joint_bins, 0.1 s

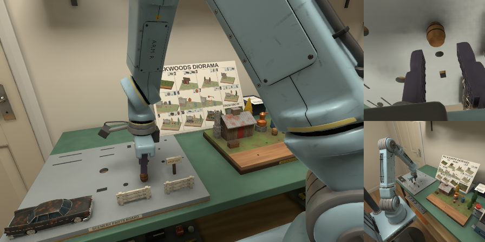R joints -43 28 -16 123 18 35 86, 419 227 71, 0 10 -99, -100 -1 0, 32. Torso joints 518. Base. Camera -37 244 370, 88 -26 -39, -29 -96 -3

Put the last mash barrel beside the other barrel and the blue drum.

127 128 127 128 127 128 129 112 128 128 128 128
